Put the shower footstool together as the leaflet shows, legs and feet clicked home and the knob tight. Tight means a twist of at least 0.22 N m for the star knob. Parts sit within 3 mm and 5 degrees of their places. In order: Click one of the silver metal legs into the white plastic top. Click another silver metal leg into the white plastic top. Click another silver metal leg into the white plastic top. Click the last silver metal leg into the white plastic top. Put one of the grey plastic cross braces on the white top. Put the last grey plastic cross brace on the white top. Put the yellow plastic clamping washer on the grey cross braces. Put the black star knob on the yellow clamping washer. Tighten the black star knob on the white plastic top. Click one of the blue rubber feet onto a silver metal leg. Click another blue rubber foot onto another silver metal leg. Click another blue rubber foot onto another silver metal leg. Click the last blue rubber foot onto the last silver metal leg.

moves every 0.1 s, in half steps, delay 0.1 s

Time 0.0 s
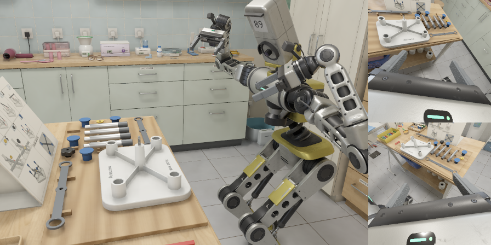C521 R519548603454554429414490549110e555574687 L553562480420554526527493596110e624593438

hold
R500496500 L500496500
R500482500e500482500 L500482500e500482500
R500466500e503464500 L500466500e500466500
R500452500e499454499 L500452500e500452500
R500446500e486452495 L500446500e504444498
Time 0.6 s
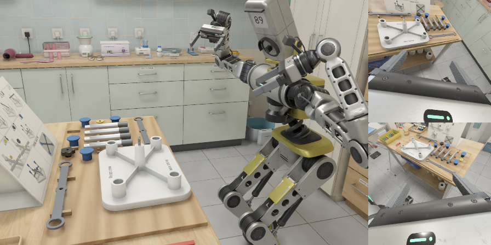C521 R519543603454554429414490549110e554571687 L553557480420554526527493596110e624589438

R500448500e487454496 L500448500e504446498
R500456500e499458499 L500458500e500458500
R500460500e501458501 L500460500e499462501
R500458500e501458501 L500458500e500458500
R500462500e507458504 L500462500e497462500
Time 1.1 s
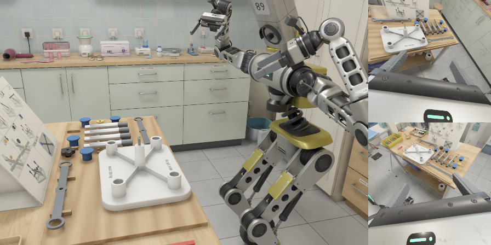C521 R519530603454554429414490549110e553559687 L553544480420554526527493596110e624576438

R500476500e519466506 L500474500e495478503
hold
R500500500
hold
hold
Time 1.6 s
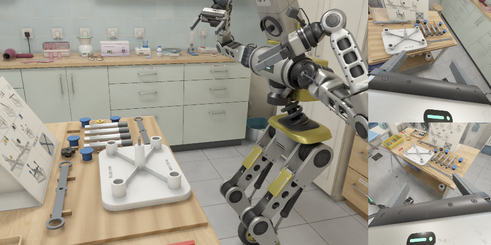C521 R519526603454554429414490549110e555552688 L553540480420554526527493596110e624571438

hold
hold
L500500503499502499500
L499502507496504499500
L498506511494508497500
L497508516491512495500
